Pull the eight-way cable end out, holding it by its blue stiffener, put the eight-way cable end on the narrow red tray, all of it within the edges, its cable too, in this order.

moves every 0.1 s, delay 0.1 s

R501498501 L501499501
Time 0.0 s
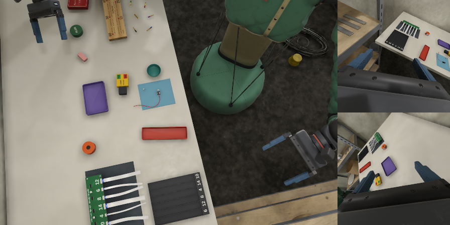C574 R394704378510554416409538513110e447737515 L580701264422549460453497588110e693773319

L497500500
R502498500 L492500499500501500500
L480502497500502499500
L467504494500502499500
L457506493500502498500
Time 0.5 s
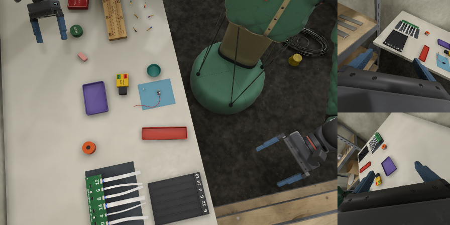C574 R394704378510554416409538513110e447737515 L571702262422550462455497589110e687772315

R501498501 L452507493501503498500e458498484
L451507493501503498500e456498486
L450507492500503498500e457496487
L449506492500504498500e458494487
R502498500 L451506493500503498460e459493489
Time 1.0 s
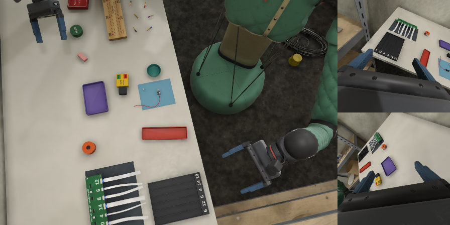C574 R394704378511554416409538513110e448737515 L543707258422554468461498592110e665770308

R502498500 L451507492500503498460e458493490
L450507492500503498460
L450507492501503498460
L450507492501503498460
L451507492500503498460e459489494
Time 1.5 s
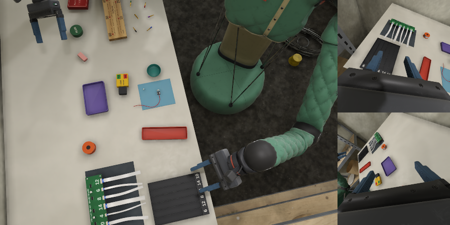C574 R393704378510554416409538513110e447737515 L515712253423558473466499594040e644765303

L450506492500503498479e457488495
L451506492500503498500e458486496
L451507492500503498500e459484496
L451506492500503498500e459482497
L450507492501503498500e458481498
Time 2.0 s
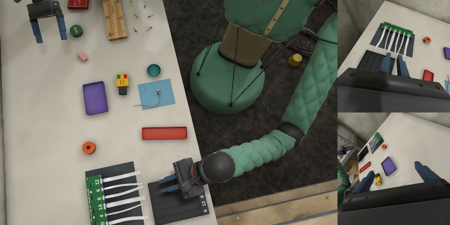C574 R394704378510554416409538513110e448737516 L486716249424561478472500596019e622757300

L451507492501503498500e459480498
R502498501 L451507492500503498500e458478499
L452510491500503499500e459478501
L454517492500503499500e462480504
L461524493500502499500e467485506
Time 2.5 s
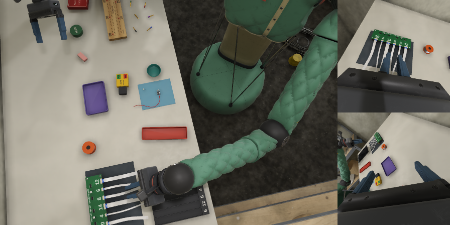C574 R394704378510554416409538513110e448737516 L459723245426565483478500598019e602746300

L471526494500502499500e474491508
L483523496
L490515498
L496508498500500500500
L500502500
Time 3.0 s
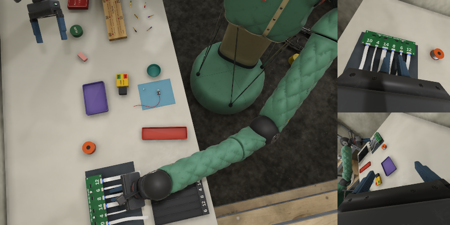C574 R394704378510554416409538513110e448737516 L448734243426566485480500598019e595744303

hold
hold
L501498500
hold
hold
L503496500
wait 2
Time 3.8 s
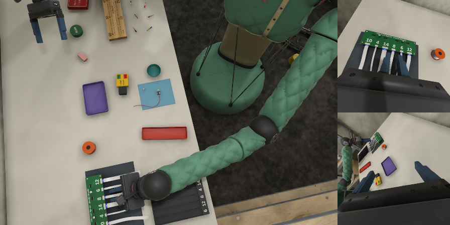C574 R394704378511554416409538513110e448737516 L448734242426566485480500598019e595744302

L501498501
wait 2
L498501500
L493505499
L489509498
L488510498
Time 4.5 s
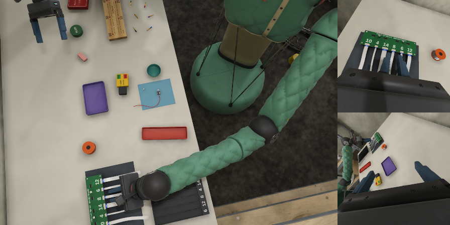C574 R394704378510554416409538513110e448737516 L446736242426566485480500598019e593743303

L490509498
L492507499
L493505499
L494505499
L496503500
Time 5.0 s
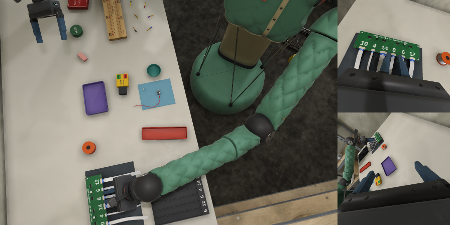C574 R394704378510554416409538513110e448737516 L440741241426566485480500598019e589741304

L498502500
hold
hold
L501498500500500500482
L501498500
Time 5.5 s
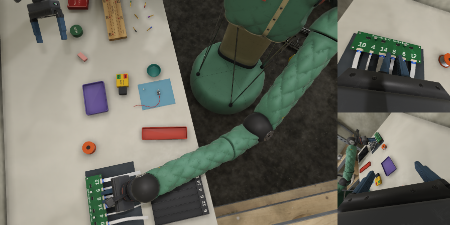C574 R394704378510554416409538513110e448737516 L439742241426566485480500598019e588741305

hold
hold
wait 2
L503497501
L504497502
L506497502
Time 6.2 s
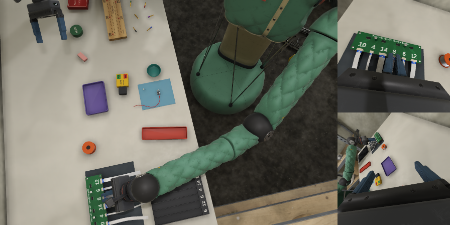C574 R393704378510554416409538513110e448737516 L439743241426566485480500598008e588741305

L507497502
L508497502
L506498502
hold
L501499501
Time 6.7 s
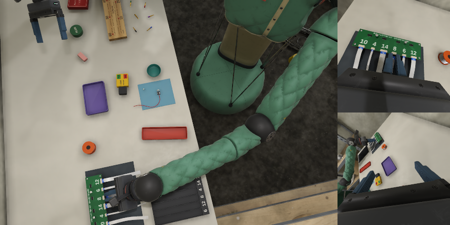C574 R394704378510554416409538513110e448737516 L442742241426566485480500598008e591743304

hold
hold
L504491502
L507484503
L510473504e497495498
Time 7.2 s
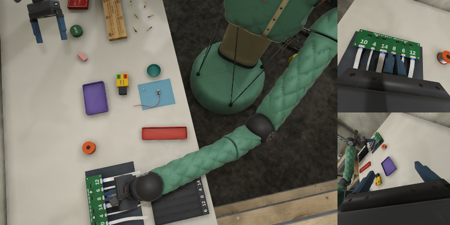C574 R394704378511554416409538513110e448737516 L443739242426566485480500598008e591742304

L513464506e498494497
L515460509
L518459513500501500500
L522467522501503500500
L525475531501506500500e511507499
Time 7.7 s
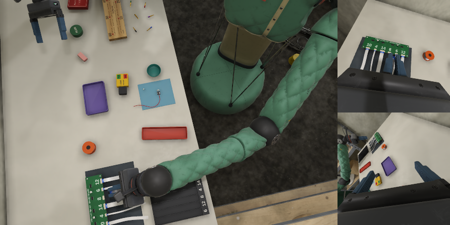C574 R394704378511554416409538513110e448737516 L451720248426566486482500598008e596742300

L527487537500508499500e513514503
L528495543500509499500e516518505
L528500544500509499500e516518506
L528500544501509499500e516517506
L528501545501509498500e515517506
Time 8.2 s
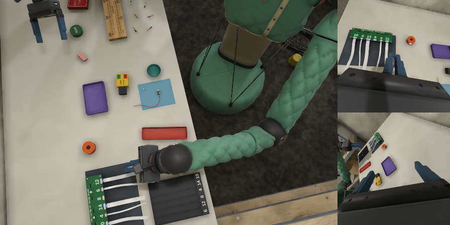C574 R394704378511554416409538513110e448737516 L466717271426567497497501600008e607752302

L527501543501509498500e514515506
L528501545501509499500e515515507
L527500543500508499500e514513507
L524501537500507499500e511511506
L520500532501507499500e508509505
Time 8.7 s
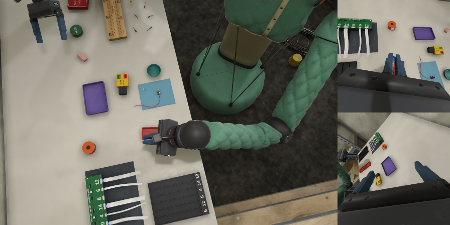C574 R394704378510554416409538513110e448737516 L480718293428569508511501599008e616760305

L515500522501505499500e504506503
L509499513500503499500
L505499506
hold
L501499501
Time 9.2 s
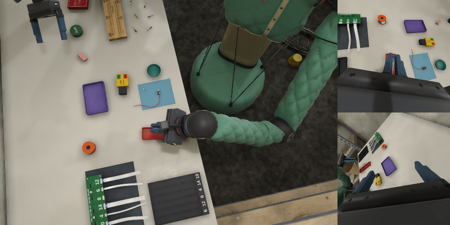C574 R394704378511554416409538513110e447737515 L484718299429569512516500599008e618762306

L501499501
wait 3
L501503501
L500510501
L498518501
L495524501
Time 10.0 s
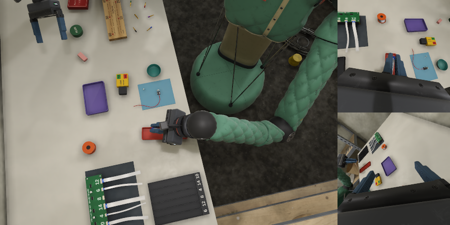C574 R394704378510554416409538513110e447737515 L483723299429570512516500599008e620764307

L492526501e499511512
L490526501e496510513
L490525503
L492525503
L495522502
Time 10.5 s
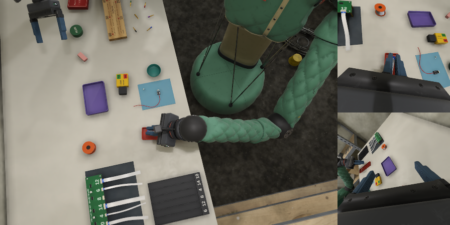C574 R394704378511554416409538513110e447737515 L478738300429570512516500599008e621769313

L498517501
L499512500
L500510501
L501507501
L501503500
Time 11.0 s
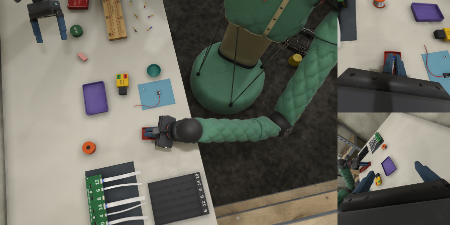C574 R394704378510554416409538513110e447737515 L477746301429569512516500599008e623771315

L501500500
L501499501
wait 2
L501498500500500501510
L501498500500500501507
L501499501500500500500
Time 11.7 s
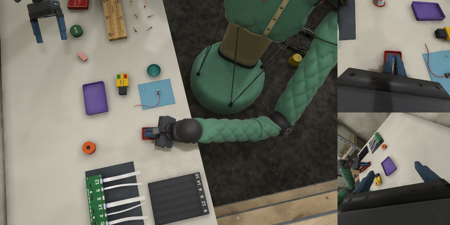C574 R394704378510554416409538513110e447737515 L477746301428569512516500599008e623772315

L501498501e494500503
hold
L502495500
L504491499
L505483499
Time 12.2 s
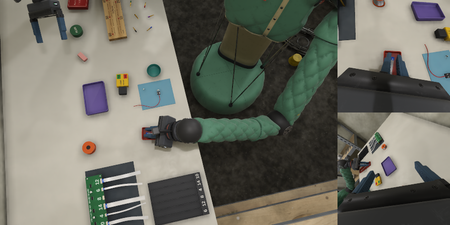C574 R394704378510554416409538513110e448737515 L477745301429569512516500599015e623771315

L507478499
L512474499
L518472498500500500540e500493492
L526469497500500500540e505494491
L533468496500500500540e511493488
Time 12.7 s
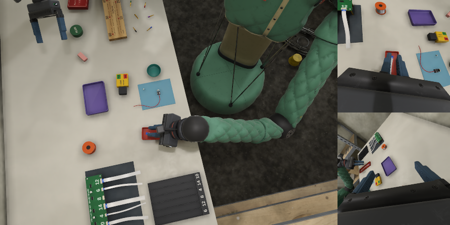C574 R394704378511554416409538513110e448737515 L483733300429569511516500599016e624768311

L538466494500500500540e514492486
L537468495501500500538e513492487
L534470495e511491488
L528474496500501500500e508491490
L520481498
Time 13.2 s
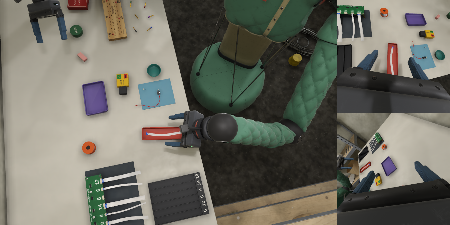C574 R394704378510554416409538513110e448737515 L502717297429569511516500599085e632764304

L513489499
L506494500
hold
hold
L502499500
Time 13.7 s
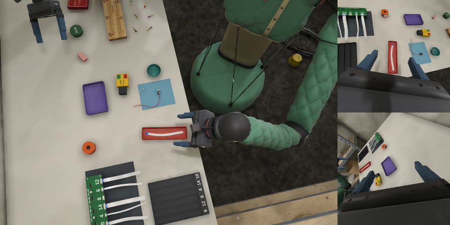C574 R394704378511554416409538513110e448737515 L506713296429569512516500599085e634763303

hold
hold
L501499501
hold
hold
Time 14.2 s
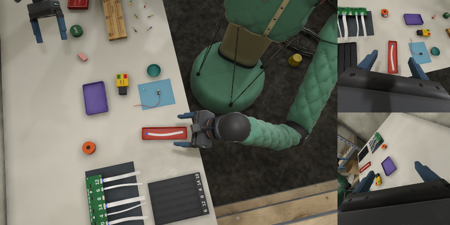C574 R394704378510554416409538513110e448737515 L506713296429569512516500599085e634763303

hold
hold
hold
hold
hold
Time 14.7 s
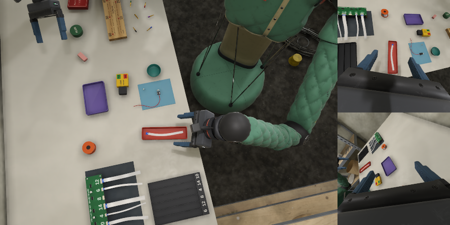C574 R394704378510554416409538513110e448737515 L506713296429569512516500599085e634763303

done
